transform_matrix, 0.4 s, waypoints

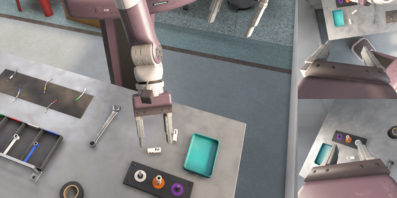R 532 -35 134, 69 -6 -72, -9 -100 -1, 60. L 342 204 313, 31 -31 -90, -77 -63 -5, 94. Camera 822 -120 738, -57 13 -81, 22 97 0
right matrix: 0.715 -0.086 0.694 0.532 -0.066 -0.996 -0.055 -0.035 0.696 -0.006 -0.718 0.134; gripper: 0.060
left matrix: 0.554 -0.773 0.308 0.342 -0.712 -0.632 -0.307 0.204 0.432 -0.049 -0.900 0.313; gripper: 0.094

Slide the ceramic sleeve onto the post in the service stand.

done
